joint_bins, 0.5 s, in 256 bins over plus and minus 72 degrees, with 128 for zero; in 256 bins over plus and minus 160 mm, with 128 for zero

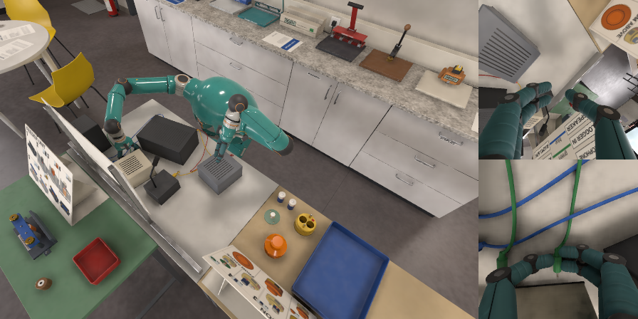R joints 126 60 -85 86 107 -86 -122, 573 -145 859, -4 6 -100, -99 10 5, 6, tips 0 -14 128, 12 9 130, -12 10 130. L joints 147 107 -57 109 -70 115 79, 402 378 1159, 47 0 -88, 69 62 37, 20, tips 0 19 146, 12 -18 146, -12 -18 146. Torso joints 328. Base. Camera 795 806 1931, -46 -37 -81, -66 75 3

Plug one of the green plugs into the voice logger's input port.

133 128 131 124 131 121 127 0 128 128 128 128 128 128 128 128 128 128 128 128 128 128 128 128 42 128 128 128 128 128 128 128 128 128 128 128 128 128
